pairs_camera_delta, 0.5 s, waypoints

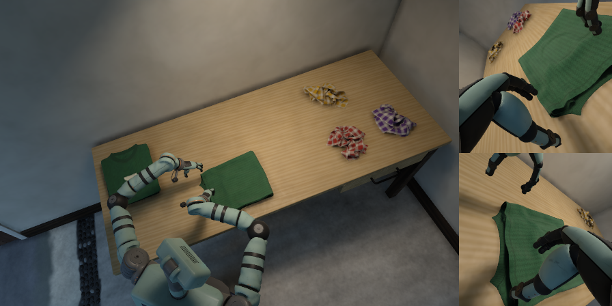R -104 234 1602, 9 50 86, 37 -82 44, 68, tips 13 -1 104, 17 80 105, 3 79 105. L -184 103 1687, 9 50 86, -91 40 -14, 68, tips 12 1 104, 18 -80 105, 4 -79 105. Base. Camera 2394, -9 -50 -86

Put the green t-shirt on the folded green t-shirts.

R: position x=+45 y=+10 z=+19 rotation rx=+3.0 ry=+16.6 rz=+28.1 grip=-1 thumb thumb_x=+0 thumb_y=+0 thumb_z=+0 index index_x=+0 index_y=+1 index_z=+0 middle middle_x=+0 middle_y=+0 middle_z=+0 | L: position x=+48 y=-7 z=+29 rotation rx=+0.1 ry=+0.1 rz=+0.5 grip=-1 thumb thumb_x=+0 thumb_y=-1 thumb_z=+0 index index_x=+0 index_y=+0 index_z=+0 middle middle_x=+0 middle_y=+0 middle_z=+0 | base forward=+0 left=+0 turn_left=+0.0
